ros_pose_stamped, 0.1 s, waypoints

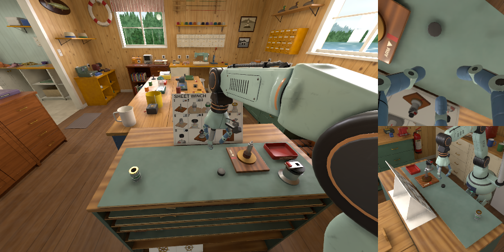R 467 87 170, 1 1 -100, -3 100 1, 50, tips 0 -33 146, 28 16 147, -28 17 147. Base. Head -2 34. Camera 70 207 523, 82 -3 -57, -4 -100 0
pose: {position: {x: 0.4674, y: 0.0872, z: 0.1700}, orientation: {x: -0.013, y: 1.000, z: 0.005, w: 0.006}}
gripper: {position: 0.0496}
thumb: {thumb_x: 0.0000, thumb_y: -0.0325, thumb_z: 0.1463}
index: {index_x: 0.0284, index_y: 0.0165, index_z: 0.1467}
middle: {middle_x: -0.0285, middle_y: 0.0166, middle_z: 0.1467}
base: {forward: 0.0000, left: 0.0000, turn_left: 0.000}
head: {pan: -0.039, tilt: 0.602}

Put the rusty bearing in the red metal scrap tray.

pose: {position: {x: 0.4804, y: 0.0146, z: 0.1802}, orientation: {x: -0.014, y: 1.000, z: -0.001, w: 0.004}}
thumb: {thumb_x: 0.0000, thumb_y: -0.0316, thumb_z: 0.1463}
index: {index_x: 0.0283, index_y: 0.0163, index_z: 0.1467}
middle: {middle_x: -0.0280, middle_y: 0.0163, middle_z: 0.1467}
base: {forward: 0.0000, left: -0.0003, turn_left: 0.000}
head: {pan: -0.043, tilt: 0.601}
